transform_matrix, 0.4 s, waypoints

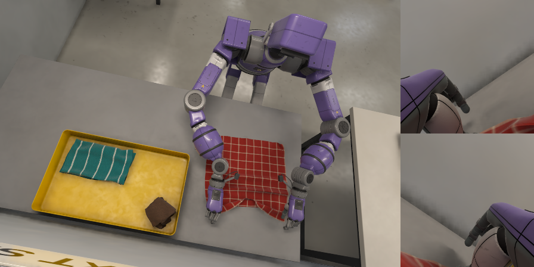R 804 -127 827, 53 0 -85, 85 0 53, 21, tips 15 23 124, 15 73 125, 6 44 75, -10 40 66. L 773 190 826, 47 0 -88, -88 0 -47, 20, tips 15 -22 124, 15 -72 125, 6 -43 74, -10 -40 66. Base. Camera 870 -297 1882, -37 5 -93, -17 98 12
right matrix: 0.000 0.851 0.526 0.804 1.000 -0.001 0.002 -0.127 0.003 0.526 -0.851 0.827; gripper: 0.021; thumb: 0.015 0.023 0.124; index: 0.015 0.073 0.125; middle: 0.006 0.044 0.075; ring: -0.010 0.040 0.066
left matrix: 0.000 -0.884 0.468 0.773 -1.000 0.000 0.001 0.190 -0.001 -0.468 -0.884 0.826; gripper: 0.020; thumb: 0.015 -0.022 0.124; index: 0.015 -0.072 0.125; middle: 0.006 -0.043 0.074; ring: -0.010 -0.040 0.066
base: 0.000 0.000 0.000

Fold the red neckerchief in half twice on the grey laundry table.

right matrix: -0.001 0.829 0.560 0.825 1.000 0.000 0.003 -0.140 0.003 0.560 -0.829 0.823; gripper: 0.026; thumb: 0.014 0.017 0.125; ring: -0.010 0.041 0.066
left matrix: -0.001 -0.867 0.499 0.800 -1.000 0.002 0.001 0.200 -0.001 -0.499 -0.867 0.823; gripper: 0.024; thumb: 0.015 -0.018 0.125; index: 0.015 -0.071 0.125; middle: 0.006 -0.044 0.075; ring: -0.010 -0.040 0.067
